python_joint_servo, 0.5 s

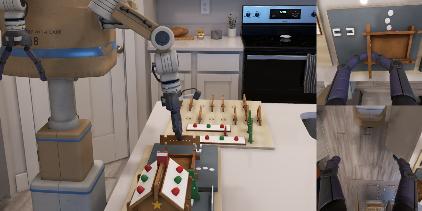R joints 127 -13 -105 79 -73 39 93, 347 7 290, 0 0 -100, 0 100 0, 126, tips 0 -74 146, 0 74 147. L joints 105 -3 122 99 48 10 -6, 352 509 110, -2 15 -99, 100 0 -2, 2, tips 0 10 145, 0 -9 146. Torso joints 651. Base. Camera 1588 616 604, -94 -13 -30, -13 99 -2
right.servo_j([2.209, -0.225, -1.841, 1.377, -1.279, 0.685, 1.618])
right.gripper.move(0.126)
right.move_thumb(0.000, -0.074, 0.146)
right.move_index(0.000, 0.074, 0.147)
left.servo_j([1.840, -0.055, 2.121, 1.728, 0.845, 0.183, -0.109])
left.gripper.move(0.002)
left.move_thumb(0.000, 0.010, 0.145)
left.move_index(0.000, -0.009, 0.146)
torso.move(0.651)
base.move(0.000, 0.000, 0.000)

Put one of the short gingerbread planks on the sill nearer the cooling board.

left.servo_j([1.809, -0.048, 2.135, 1.723, 0.834, 0.153, -0.104])
left.gripper.move(0.000)
left.move_thumb(0.000, 0.002, 0.143)
left.move_index(0.000, 0.002, 0.141)
